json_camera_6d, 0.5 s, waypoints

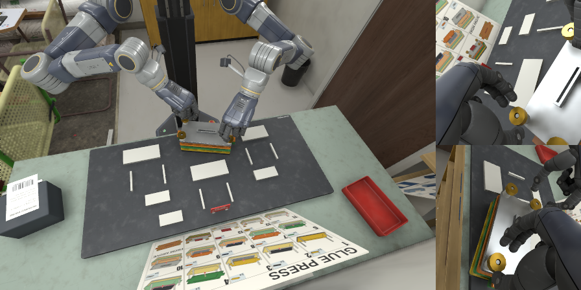R -115 -106 684, -5 54 84, 97 22 -9, 34, tips 15 23 124, 24 72 126, 6 71 125, -10 40 66, -21 39 59. L 40 -44 647, -5 53 84, 53 -70 47, 34, tips 15 -23 124, 24 -71 125, 6 -72 126, -10 -40 66, -22 -39 60. Base. Camera 654, 5 -53 -84
{"right": {"position": [-0.115, -0.106, 0.684], "rotation": [0.235, -0.814, 0.531, 0.971, 0.223, -0.087], "gripper": 0.034, "thumb": [0.015, 0.023, 0.124], "index": [0.024, 0.072, 0.126], "middle": [0.006, 0.071, 0.125], "ring": [-0.010, 0.040, 0.066], "little": [-0.021, 0.039, 0.059]}, "left": {"position": [0.040, -0.044, 0.647], "rotation": [-0.847, -0.471, 0.248, 0.530, -0.703, 0.475], "gripper": 0.034, "thumb": [0.015, -0.023, 0.124], "index": [0.024, -0.071, 0.125], "middle": [0.006, -0.072, 0.126], "ring": [-0.010, -0.040, 0.066], "little": [-0.022, -0.039, 0.060]}, "base": [0.000, 0.000, 0.000]}

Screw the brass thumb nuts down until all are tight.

{"right": {"position": [-0.115, -0.106, 0.684], "rotation": [0.233, -0.817, 0.528, 0.971, 0.221, -0.086], "gripper": 0.034, "thumb": [0.015, 0.022, 0.124], "index": [0.024, 0.072, 0.126], "middle": [0.007, 0.072, 0.126], "ring": [-0.010, 0.040, 0.066], "little": [-0.021, 0.039, 0.059]}, "left": {"position": [0.040, -0.037, 0.648], "rotation": [-0.933, -0.326, 0.149, 0.355, -0.777, 0.520], "gripper": 0.034, "thumb": [0.013, -0.021, 0.123], "index": [0.024, -0.071, 0.125], "middle": [0.006, -0.072, 0.126], "ring": [-0.010, -0.040, 0.065], "little": [-0.021, -0.039, 0.059]}, "base": [0.000, 0.000, 0.000]}
